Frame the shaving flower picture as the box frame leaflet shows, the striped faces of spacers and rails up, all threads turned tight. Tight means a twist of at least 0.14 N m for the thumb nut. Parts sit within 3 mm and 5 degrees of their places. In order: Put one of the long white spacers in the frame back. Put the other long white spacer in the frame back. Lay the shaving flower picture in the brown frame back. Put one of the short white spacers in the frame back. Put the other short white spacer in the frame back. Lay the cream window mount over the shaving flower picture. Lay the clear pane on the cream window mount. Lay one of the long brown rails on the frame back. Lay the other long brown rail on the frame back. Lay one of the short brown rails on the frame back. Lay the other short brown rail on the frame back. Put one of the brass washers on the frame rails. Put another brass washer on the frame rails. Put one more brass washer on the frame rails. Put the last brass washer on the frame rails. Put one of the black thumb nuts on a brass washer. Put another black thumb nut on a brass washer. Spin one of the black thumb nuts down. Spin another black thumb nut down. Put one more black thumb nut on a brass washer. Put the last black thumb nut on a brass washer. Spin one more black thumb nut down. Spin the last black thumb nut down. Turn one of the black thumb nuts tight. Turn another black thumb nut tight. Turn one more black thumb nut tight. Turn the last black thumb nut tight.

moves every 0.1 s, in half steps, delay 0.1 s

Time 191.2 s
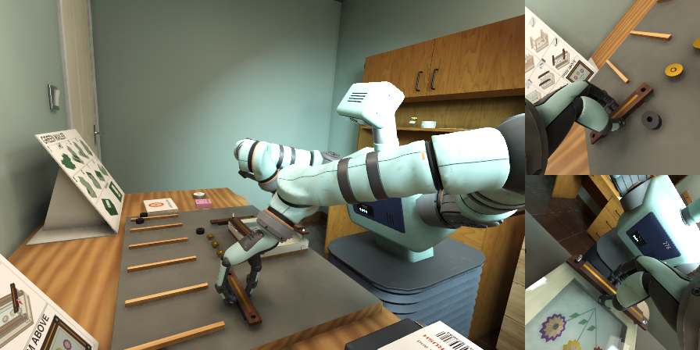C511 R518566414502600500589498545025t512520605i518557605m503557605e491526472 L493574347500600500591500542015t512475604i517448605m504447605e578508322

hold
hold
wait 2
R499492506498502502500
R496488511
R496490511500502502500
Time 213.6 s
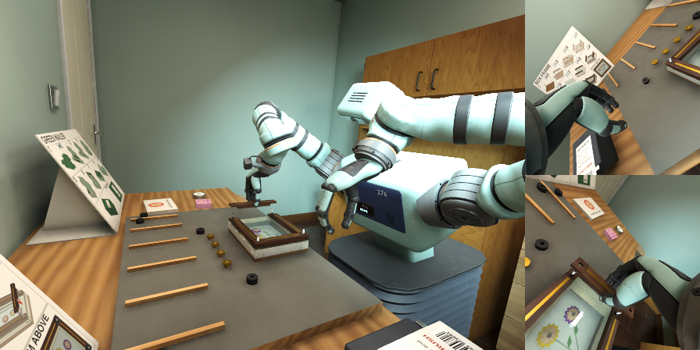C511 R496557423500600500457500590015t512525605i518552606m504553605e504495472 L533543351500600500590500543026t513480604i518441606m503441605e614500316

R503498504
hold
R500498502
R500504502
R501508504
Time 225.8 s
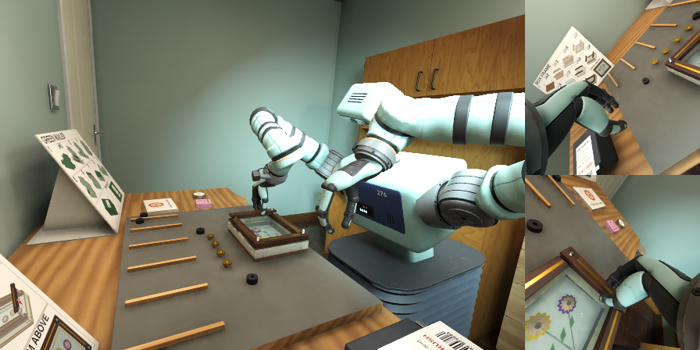C511 R501564425500600500456500590015t513525604i517552606m504552605e501499473 L533543352500600500590500543026t513480604i518441606m503441605e614500316

R503496504500500498500
R503496504499498496500
R501500504
R503502504
R503502504
R500500502
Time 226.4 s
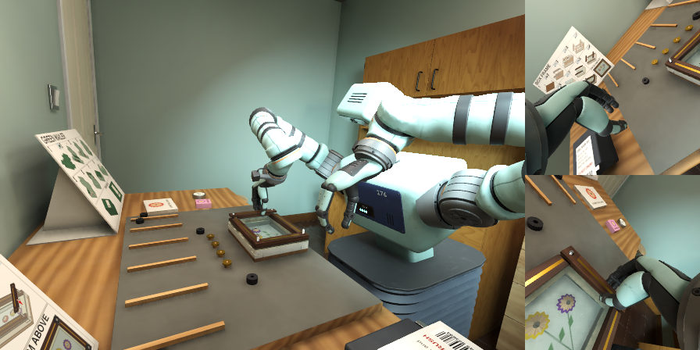C511 R501564426502600500455501590015t513525604i517552606m504552605e501500474 L533543352500600500590500543026t513480604i518441606m503441605e614500316

hold
R500500502
R500502502498500502500
hold
R500500502
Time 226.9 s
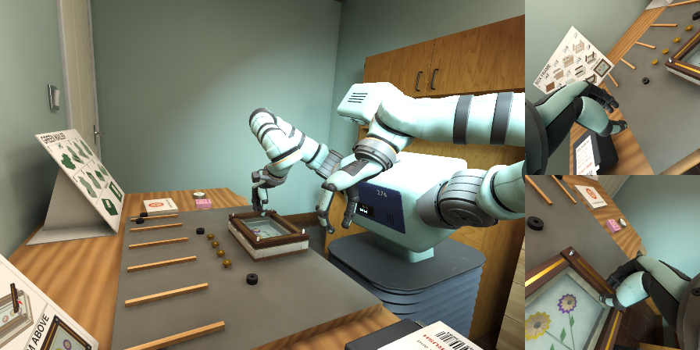C511 R501565425501600500455501590015t513525604i517552606m504552605e500500474 L533543352500600500590500543026t513480604i518441606m503441605e614500316

R502500502498500502500
R505502503
hold
hold
R500498502
hold
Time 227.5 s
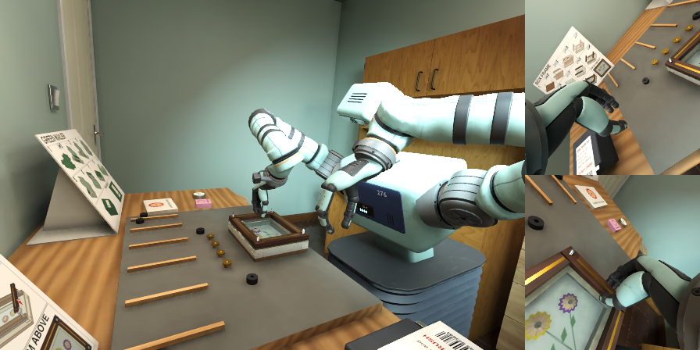C511 R501566425500600499455501590015t513525604i517552606m504552605e500501474 L533543352500600500590500543026t513480604i518441606m503441605e614500316

hold
R502498502t501512497i500492497m500496498
Rt500504499i500497499m500499499
Rt500499500i500501500m500501500
Rt500499500i500501500m500501500
Rt500498500i500502500m500502500
R500496502t500498500i500502500m500503500
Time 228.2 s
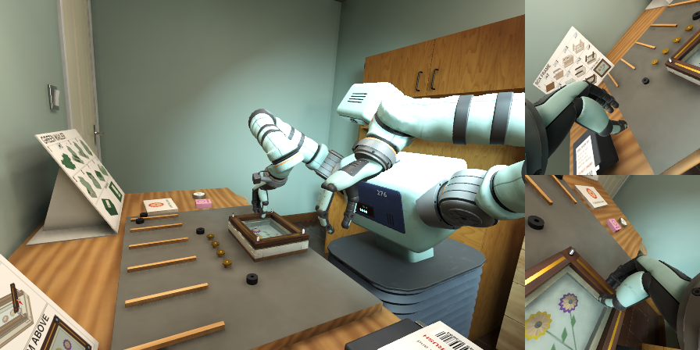C511 R501566425500600499455501590019t513522604i518554606m504554605e500501473 L533543352500600500590500543026t513480604i518441606m503441605e614500316

R500490502t500496500i500504500m500504500
R503484504t500497500i500504500m500504500
R503480504t500499500i500504500m500503500
R500478502
R500486502
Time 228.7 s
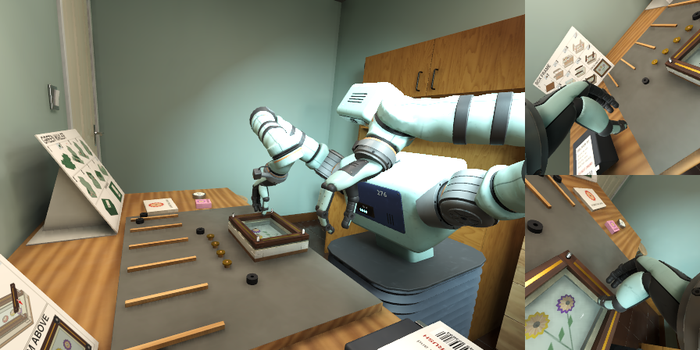C511 R501562426500600499455501590027t513520604i518559606m504559605e501498474 L533543352500600500590500543026t513480604i518441606m503441605e614500316

hold
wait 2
Lt500504501i500495501m500498501
Lt500513502i501485502m500490502
Lt500523501i502479501m501480502
Lt500526498i502475498m502474500
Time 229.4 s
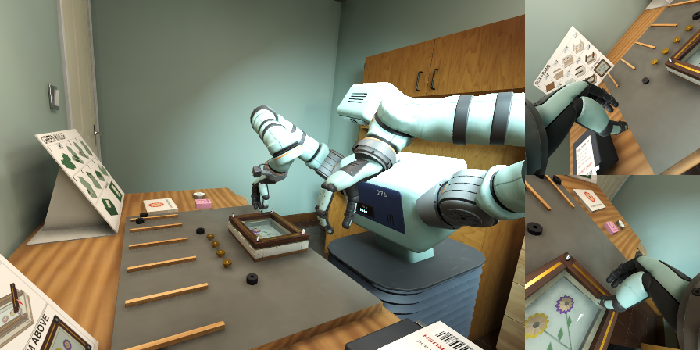C511 R501562426500600499455501590027t513520604i518559606m504559605e501498474 L533543352500600500590500543041t512487606i518432608m503436607e614500316

Lm502478498
Lt500510497
hold
Lt500502499i500497499
hold
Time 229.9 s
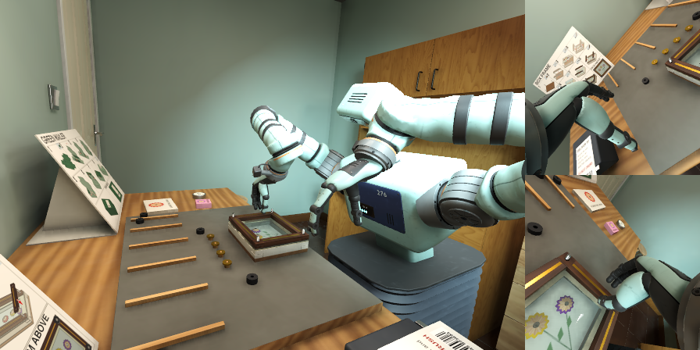C511 R501562426500600499455501590027t513520604i518559606m504559605e501498474 L533543352500600500590500543081t513509603i520413605m505411605e614500316

Rt500499500i500502500
Rt500492502i501510502m500506501
Rt500481501i501517501m500516501
Rt500474500i502525499m501525501
Rt500477497m502525499
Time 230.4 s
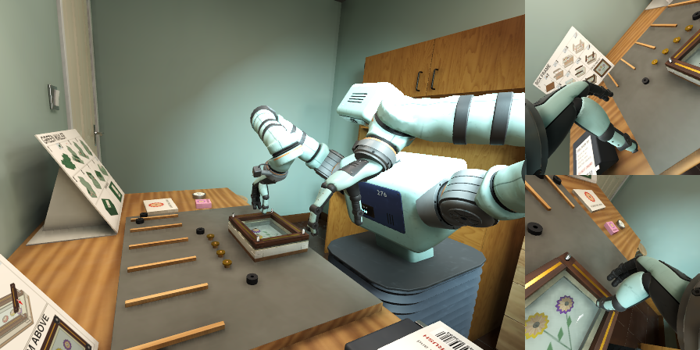C511 R501562426500600499455501590041t513513606i518568607m504565606e501498474 L533543352500600500590500543081t512510603i520411604m505411605e614500316

Ri501513497
hold
hold
hold
Rt500499500
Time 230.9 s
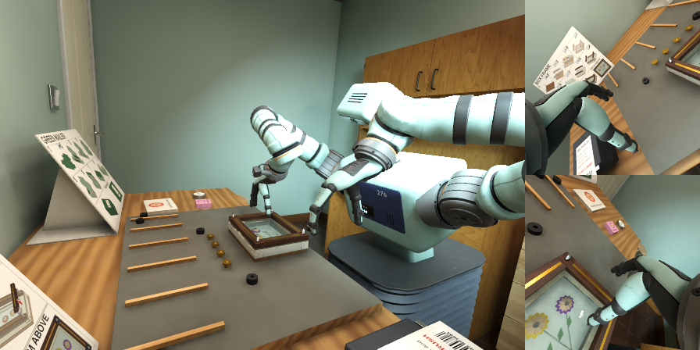C511 R501562426500600499455501590081t513490603i520586605m506589605e501498474 L533543352500600500590500543081t512510603i520411604m505411605e614500316

hold
hold
hold
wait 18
R496496499500502500500t500505501i500497500m500495500 L493500505500502500500t500490501i500505501m500505500
R491496494500504500500t500510501i500492500m500490500 L485502509t500484501i500510501m500511500
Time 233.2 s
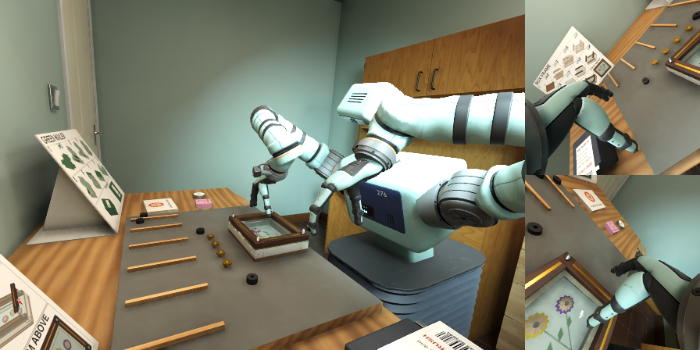C511 R501562426500600499455501590081t513489603i520585605m506589605e501498474 L533543352500600500590500543081t512510603i520411604m505411605e614500316

R488498492500506500500t500511501i501491500m500488500 L480506512498504500500t500484501i500512500m500512500
R486498492500506500500t500513500m500488500 L474508513498504500500t500486500i500508499m500512500
R482496489500508500500t500512500i501494499m500488500 L468508516500504500500t500487500i500508499m500512500
R479496485500510500500t500512500i500491499m500488500 L463510519500506500500t500487500i500511500m500512500
R475498482500510500500t500513500i500490499m500488500 L455514520500508500500t500495500i500513500m500512500
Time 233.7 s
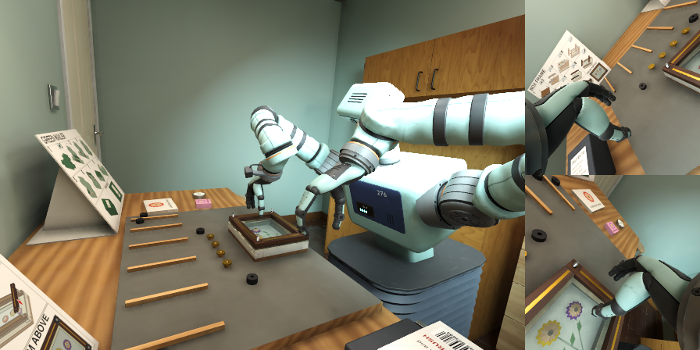C511 R496562422501600500462501592054t513507604i520573606m505572605e502498470 L525546355500600500592500539048t512488604i520427605m505428605e604498318

R472498481500512502500t500511500i500489500m500490500 L449518523500508502500t500497500i500512500m500510500
R470498479498514502500t500503500i500495500m500495500 L444520526500508502500t500498500i500505500m500505500
R467498475498514500500t500503500i500495500m500496500e498520468 L442520527500510502500i500504500m500503500
R463502474500516500500t500500499i500499500m500499500 L442520527500510502500t500501500i500501500
R461504474500516502500t500505499i499497500m500497499 L440520527500508500500t501497500i500503500m500503500
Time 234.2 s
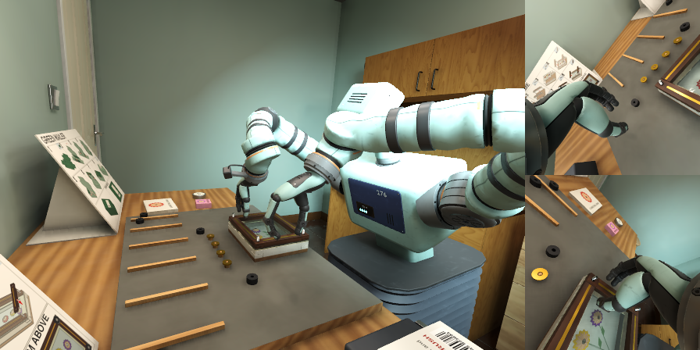C511 R487562415501600500474501597032t513517605i520562605m505561605e503502462 L509552361500600500595500531031t512482604i520439605m505439605e588499322

R463504474500516502500t500499500i499500500m500499500 L440518527500508502500t500499500i500501500m500501500
R465506476500514502500t500503500i500498500m500498500 L442518528500510502500t500497500i500501500m500501500
R470508477498512502500t500504499i500498499m500496499 L444520526500510502500t500499500i500499500m500499500
R472512477498512500500 L445522524500508502500
R472516477500512500500 L452524519500508502500
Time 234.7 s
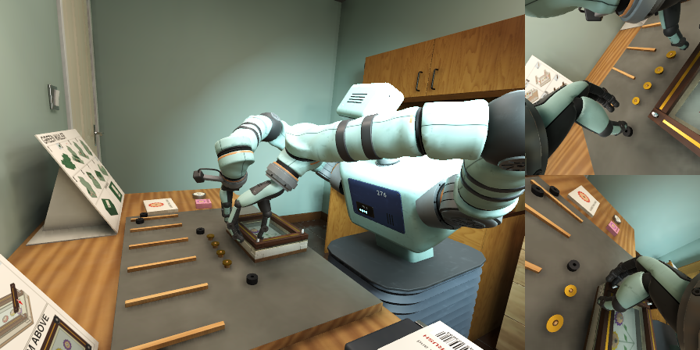C511 R478563409500600500487500599029t513520604i520560605m505562605e505505454 L494557368500600500597500524027t513481604i520441605m505441605e575502327

R474516480500510502500t500502500i500499500 L462524515500506502500e463516521
R481506487498508502500 L474522513500504502500
R489502494498506502500t500496501i500501501m500503501 L486518511
R491504494498506500500t500496501 L495518507
R491504494500506500500 L500520502
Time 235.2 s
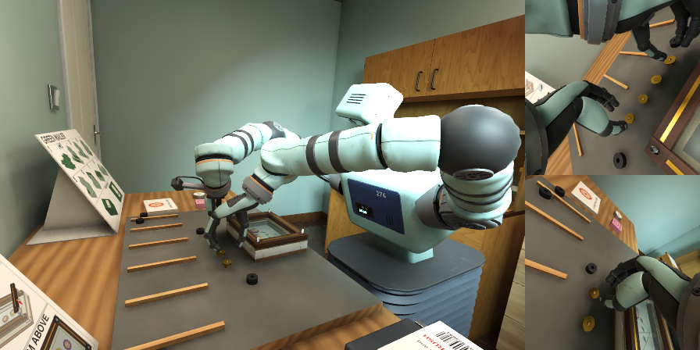C511 R471567404500600500496500600022t513523603i520558605m505557604e507511445 L484565371500600500598500519028t513481604i520440605m505440605e567506332

R493502497 L502512500
hold
hold
hold
hold
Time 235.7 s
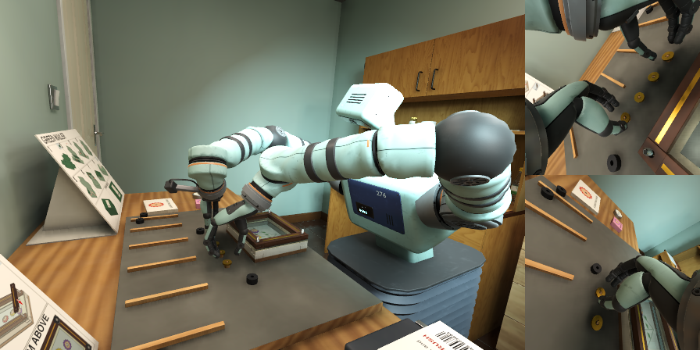C511 R470568403500600500499500600028t513519604i520559605m505560605e508514442 L484568372500600500598500519028t513481604i520440605m505440605e566507332

hold
L500498502
R505498503
hold
R503498506
hold
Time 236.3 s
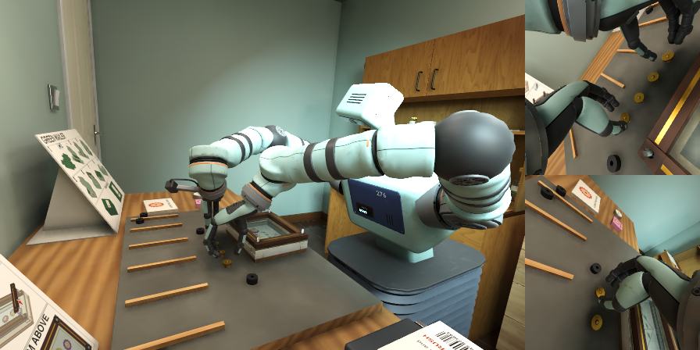C511 R470568403500600500499500600028t513519604i520559605m505560605e508514442 L484568372500600500598500519028t513481604i520440605m505440605e566507332

R503500504 L502498502
R503508504 L502508502
R505518503 L502518500
R503522504 L502520500
R503520504t500502500i500497500m500498500 L502520502t500498500i500503500m500503500
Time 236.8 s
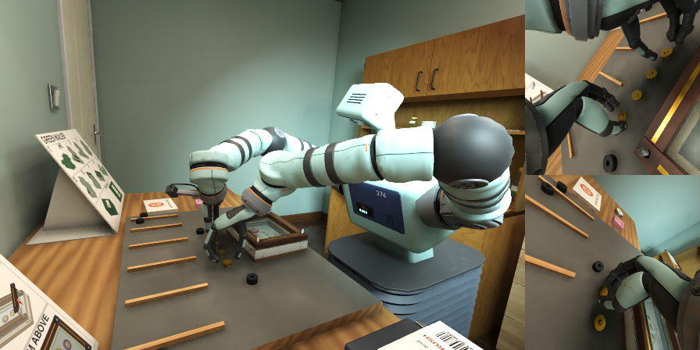C511 R470572403500600500499500600028t513519604i520559605m505560605e507516442 L484572371500600500598500519028t513481604i520440605m505440605e565509331

R503510504t500505500i500495500m500495500 Lt500496500i500505500m500505500
L502502502t500496500
Ri500495500m500495500 Lt500496500i500505500m500505500
Rt500503500i500495500m500495500 L502496502t500496500i500505500m500505500
Rt500503500i500495500m500495500 Li500505500m500505500
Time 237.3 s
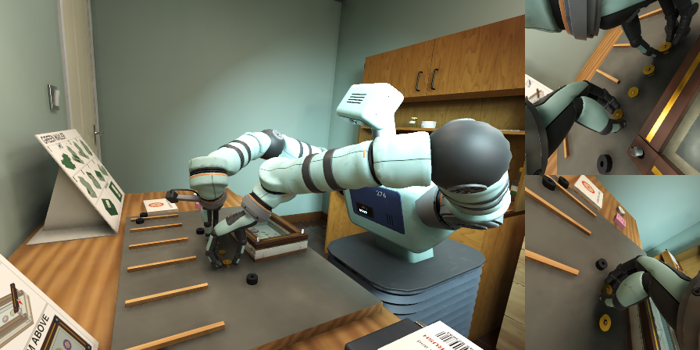C511 R470574403500600500499500600017t513524604i520554605m505554605e506517442 L484574372500600500598500519018t513476604i520446605m505446605e565510331

Rt500501500i500494500m500495500 Lt500496500i500505500m500505500
Ri500499499m500499499 Lt499500500i500501500m500501500
Rt500506499i500498499m500499499 Lt500495499i500502499m500501499
Rt500507498 Lt501493498i500503499m500502499
Rt500508498i499497499m500498499 Lt501492498i500504499m500504499
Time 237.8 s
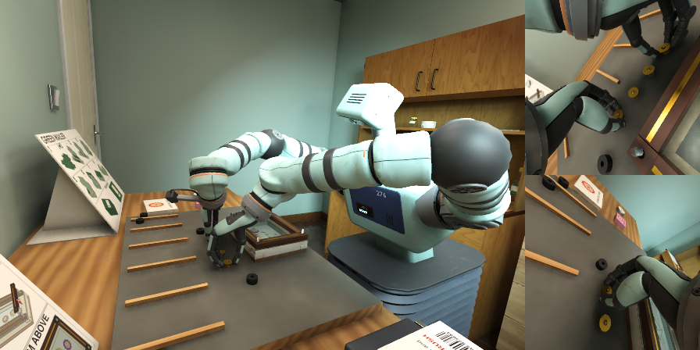C511 R470574403500600500499500600014t513524605i520551605m505552605e506517442 L484573372500600500598500519014t512476605i520449606m505449605e565510331

Rm500497499 Lm500504499
Rt501505499i499496499
hold
Li499504499
hold
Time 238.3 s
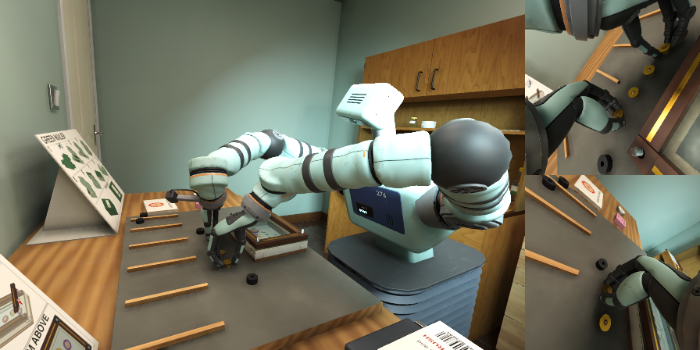C511 R470574403500600500499500600014t513525604i520551605m505551605e506517442 L484573372500600500598500519013t513475604i521449606m506449606e565510331

R503496504 L502496502
R503492504 L502492502
R505490503 L502488502
R505486503 L502484502
R503474504 L500474502
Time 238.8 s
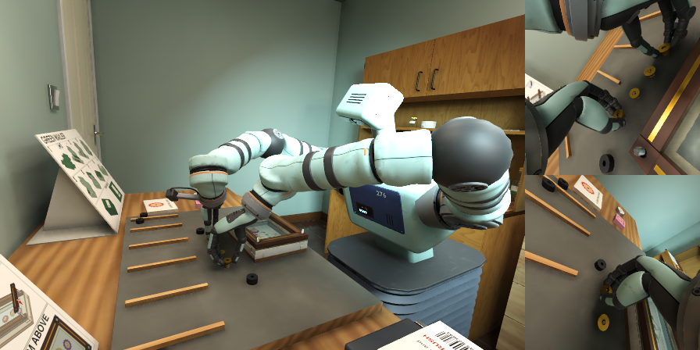C511 R470572403500600500499500600014t513525604i520551605m505551605e507516442 L484572372500600500598500519013t513475604i520449606m506449606e565509331

R503460506 L503460504
R513440514 L516440509
R523428526 L532428519
R543446547 L556444531498502498500
R555474561 L572472538
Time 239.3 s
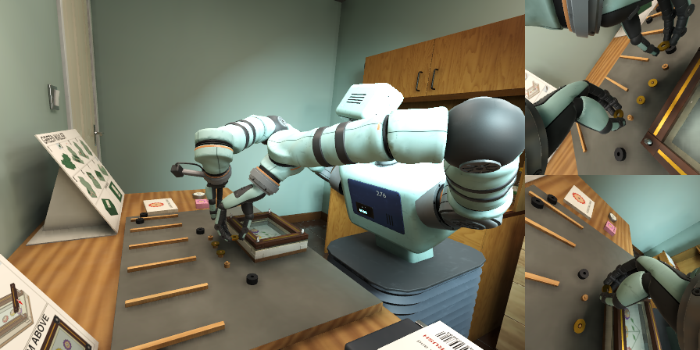C511 R475558408500600500499500600014t513525604i520551605m505551605e508503450 L491558375500600500598500519013t513475604i520449606m506449606e571501331

R544498551500500500500 L557498533
R526514532 L534514520
R513514514 L516514507
L504504501502500500500
Lt502493498
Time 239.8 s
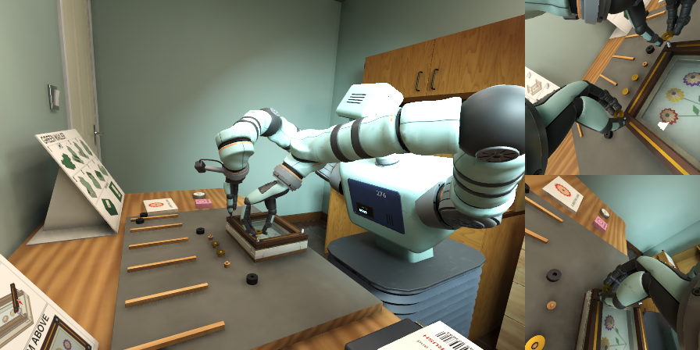C511 R481560416500600500499500600014t513525604i520551605m505551605e504501460 L500559380500600500598500519013t513475604i520449606m506449606e573499331

hold
R502498502
R502506500 L504504501
R502512500 L504510499
R500508500 L502508500
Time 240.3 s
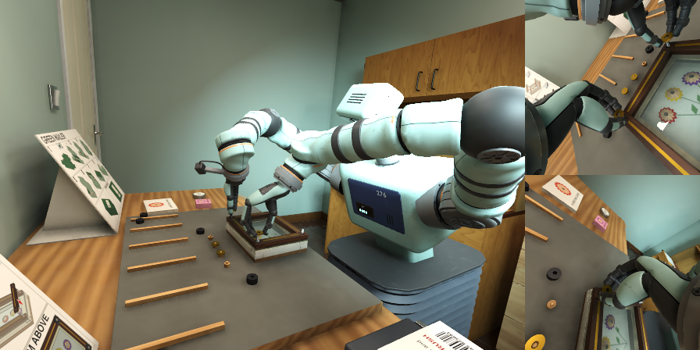C511 R481561415500600500499500600014t513525604i520551605m505551605e504501460 L500560380500600500598500518013t514475604i520449606m506449606e573500330

R500502500 L502502500
L502498502
R503498504 L503498504
R503498504t500506498
R504498501 L502498502
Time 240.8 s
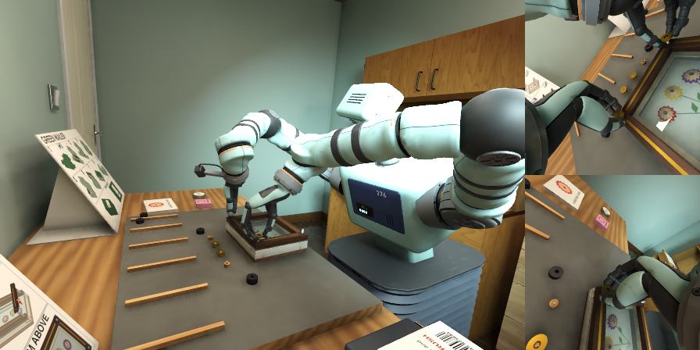C511 R481562415500600500499500600014t513525604i520551605m505551605e503502460 L500562380500600500598500518013t514475604i520449606m506449606e573500330

L502498500
R502500502 L502500500
hold
R500502502 L502502502t500494498
hold
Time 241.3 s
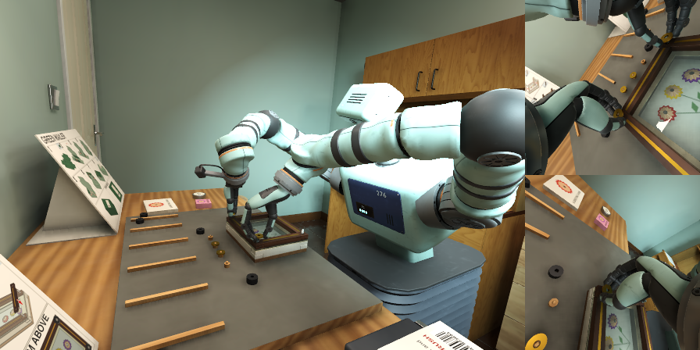C511 R481562415500600500499500600013t513525604i520551605m505551605e503502460 L500562379500600500598500518013t514475604i520449606m506450605e573500330

hold
hold
Lt499498500
Lt499501502i500503501m500504501
hold
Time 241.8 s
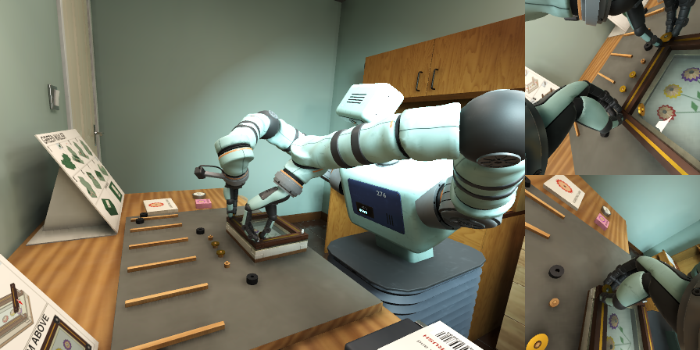C511 R481563415500600500499500600013t513525604i520551605m505551605e503503460 L500562379500600500598500518004t514469603i520453605m505453605e573501330

Lt499500501i500505500
Lt499497501i500503500m500504500
Rt500504499i500498499m500499499 Lt500496500i500501499
Rt500501500i500499500m500499500 Lt500496500i500501499
Rt500499500i500501500m500501500 Li499504498m500501499
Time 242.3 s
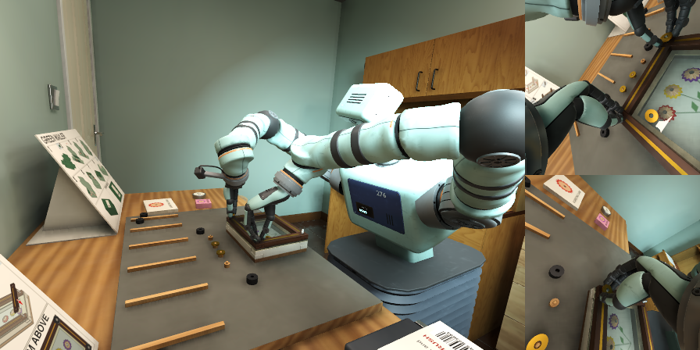C511 R481563415500600500499500600014t513525604i520551605m505552605e503503460 L500562379500600500598500518000t513467605i520456606m506458606e573501330

Rt500498500i500502500m500501500 Lt500495498i499506498m500503498
Rt500498500i500502500m500502500 Lt500494498
Rt500498500i500503500m500503500 Lm499503499
Rt500495500i500507500m500507500 Lt501496499
Rt500497500 Lm500501500
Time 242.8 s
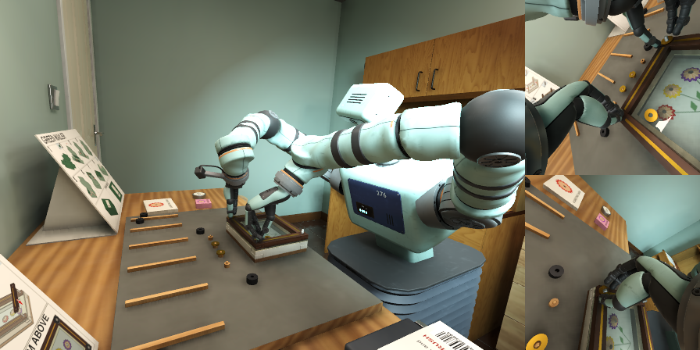C511 R481563415500600500499500600019t513522604i520554606m505554605e503503460 L501562380500600500598500518000t512465604i519462604m505461604e573501330

hold
Lt501497499i500499500m500499500
Lt501503500i502492502m500493501
Lt501511500i502484502m500487501
Lt502514500i502480501m501484501
R502494502 L500494500t501512500i501481500m500485500
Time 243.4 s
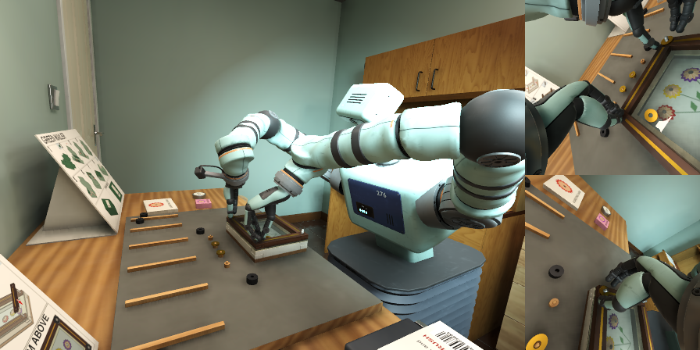C511 R481563415500600500499500600028t513519604i520559605m505560605e503503460 L500562380500600500598500518005t512471604i520455606m505453605e573501330

R502488502 L502488502i499488499m500490500
R502480502 L503480504i499495500
R502474502 L502472502
R502474502 L502474502
L502486502
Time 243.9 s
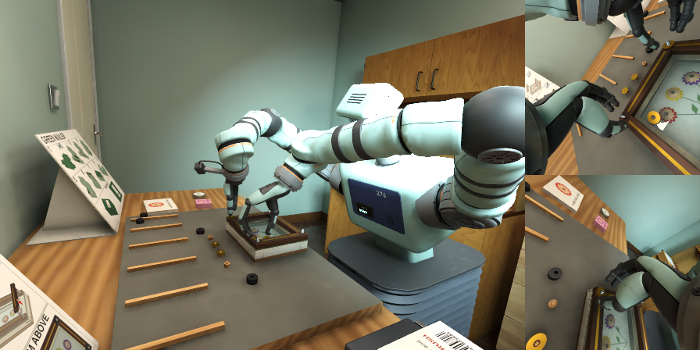C511 R481559415500600500499500600028t513519604i520559605m505560605e505500459 L500559379500600500598500518028t513480604i520440605m505440605e574499330

R502494502
hold
hold
hold
hold
L502496502
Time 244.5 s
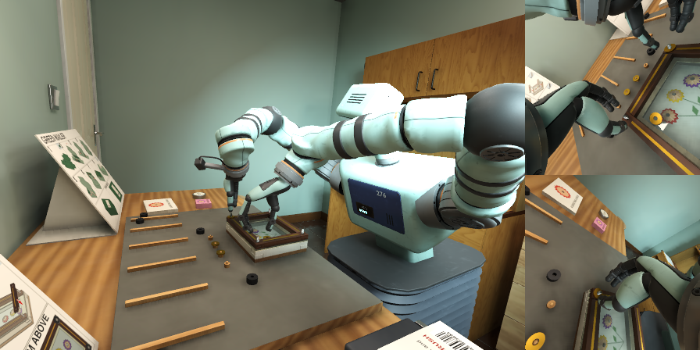C511 R481558415500600500499500600028t513519604i520559605m505560605e505499459 L500557380500600500598500518028t513481604i520440605m505440605e574499330

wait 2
R502494510500490500500
R501490520500476500500
R502486532500460500500
R501484542500446500500 L502496502500498500500i500501500
R501482551500438500500 L503496504500490500500t500496500i500503500m500502500
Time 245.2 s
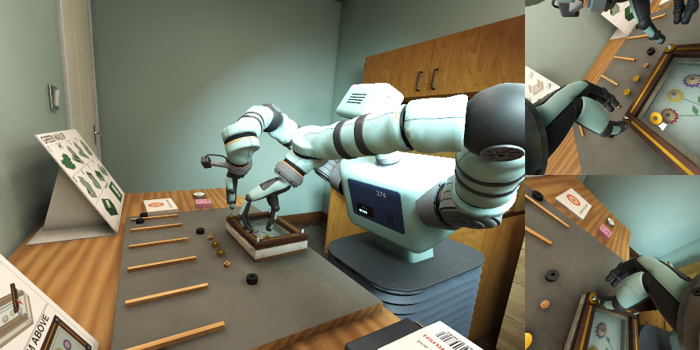C511 R481556420500600500476500597028t513519604i520559605m505560605e505495469 L500557379500600500598500519028t513481604i520440605m505440605e574499330

R500480555500434500500 L503498504500478500500t500499500i500501500m500501500
R500480555500432500500 L503498506500462500500t500496500i500502500m500502500
R501480555500432500500 L504498510498448500500t500501500i500499500m500500501
R501480555500432500500e504504601 L504498510498440500500
R500480555500434500500 L506498509500436500500i500499500m500499500
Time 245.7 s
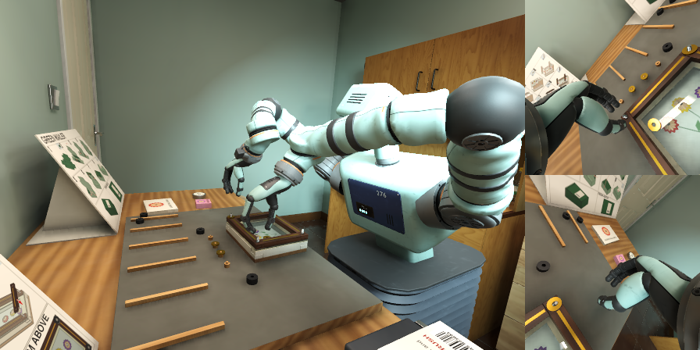C511 R481552433500600500426500568028t513519604i520559605m505560605e506490490 L501557380500600500589500545024t513478604i520442605m505442605e571495336

R499480553502434500500 L506500509500434500500
R501480553502432500500 L506500509498432500500
R501480553500432500500e524550612 L505498507498432500500
R501480553500434500500e527562607 L506498509500434500500
R501480551500436500500 L506500509500434500500
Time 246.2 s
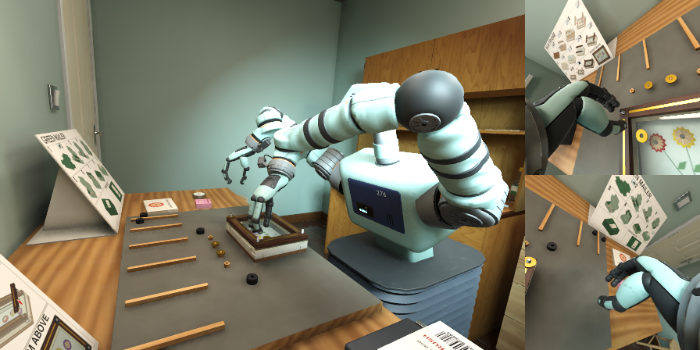C511 R481547448500600500400500508028t513519604i520559605m505560605e512497521 L502558383500600500544500590026t513480604i520441605m505441605e562492352

R500480547502440500500 L505498507500434500500
R502484536502454500500 L507498507500434500500
R502488524500468500500 L507500505500434500500
R502492510500482500500 L507502505500434500500
R502496502 L507500505500434500500
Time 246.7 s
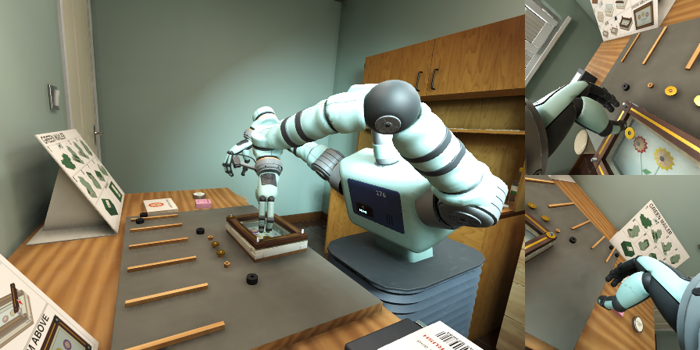C511 R480543460499600499409499458028t513519604i520559605m505560605e521511541 L503558385500600500475500597026t513480604i520441605m505441605e554495366

L505500505500434500500
L505500507500434500500
L507500507500434500500
L507500507500434500500
L507500507500434500500
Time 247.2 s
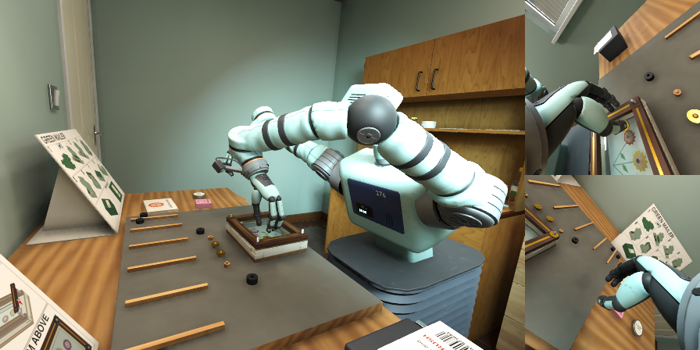C511 R480543460500600500410500457028t513519604i520559605m505560605e521511541 L504559387500600500426500567026t513480604i520441605m505441605e550499370

L507502507500434500500
L507502507500434500500
L509502506500434500500e489540461
L509502505502436500500
L507502503502442500500
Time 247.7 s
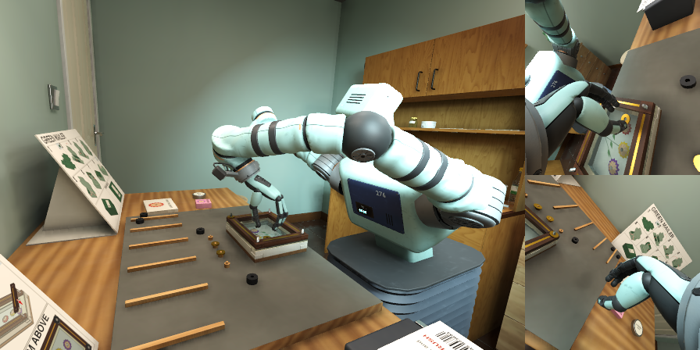C511 R480543460500600500410500457028t513519604i520559605m505560605e521511541 L505560390500600500400500502026t513480604i520441605m505441605e547509362

L507500505500454500500
L507500505500468500500
L506498501500482500500
hold
L504498499
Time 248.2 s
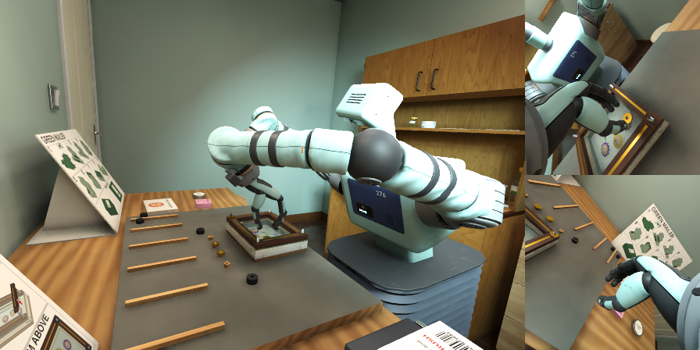C511 R480543460500600500410500457028t513519604i520559605m505560605e521511541 L505560391500600500404500471026t513480604i520441605m505441605e547514356

hold
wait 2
R504496497 L506498497
L508500497
hold
hold
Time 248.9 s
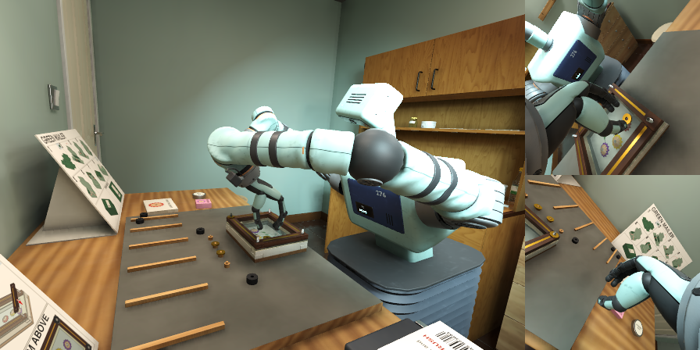C511 R481543459500600500410500457028t513519604i520559605m505560605e521511541 L506561390500600500404500471026t513480604i520441605m505441605e547514355

hold
L502508500
L502520500
L504522499
L504520499
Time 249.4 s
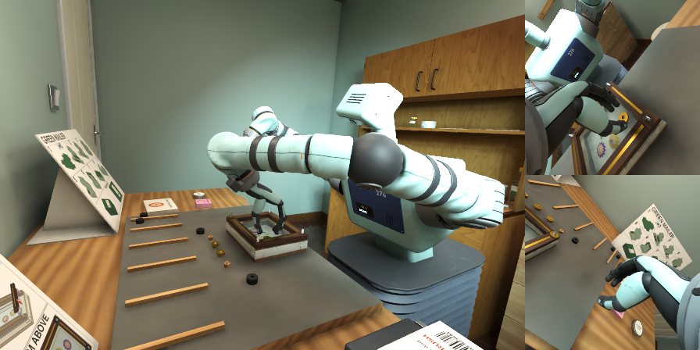C511 R481543459500600500410500457028t513519604i520559605m505560605e521511541 L505564390500600500404500471026t513480604i520441605m505441605e547516355

L504510499
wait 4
L504500499
hold
L504500499
hold
Lt500498500i500503500m500503500
Lt500496500i500505500m500505500
